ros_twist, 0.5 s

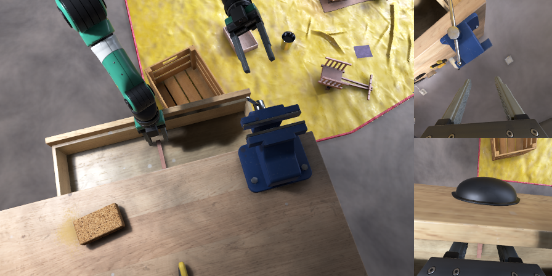R 302 -97 16, 15 0 -99, 0 100 0, 39. L 288 198 332, 100 0 0, 0 88 48, 52. Base. Camera 663 -9 1010, -31 6 -95, 25 97 -2

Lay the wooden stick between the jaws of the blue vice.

right_twist: {linear: {x: -0.001, y: 0.000, z: 0.000}, angular: {x: 0.00, y: 0.00, z: 0.00}}
right_gripper: {position: 0.000}
left_twist: {linear: {x: 0.000, y: 0.000, z: 0.000}, angular: {x: 0.00, y: 0.00, z: 0.00}}
left_gripper: {position: 0.052}
cmd_vel: {linear: {x: 0.000, y: 0.000}, angular: {z: 0.000}}
